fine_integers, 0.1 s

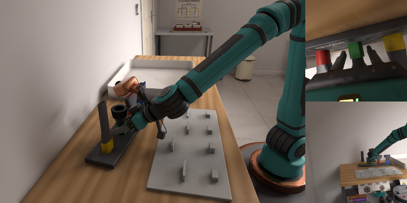R 637 475 45, 81 15 -56, -18 98 1, 62. Camera 237 963 460, 43 -78 -46, -88 -48 -1
63719,47514,4453,-1959,21588,1122,6230

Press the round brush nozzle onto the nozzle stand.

62119,47230,4963,-1914,22094,1019,6230
